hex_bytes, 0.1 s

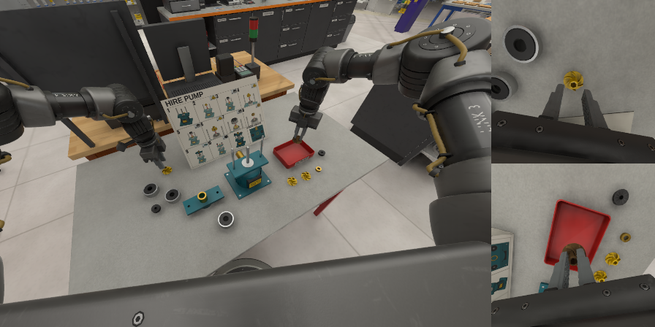R 229 488 523, 0 100 -1, 87 0 -50, 14. L -353 546 422, -1 100 1, -18 -1 98, 31. Base. Head -6 53. Camera 608, 0 79 61, 100 0 0

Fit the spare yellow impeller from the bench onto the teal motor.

7F880584E800800800F00800800800800800800B7D800800800800800
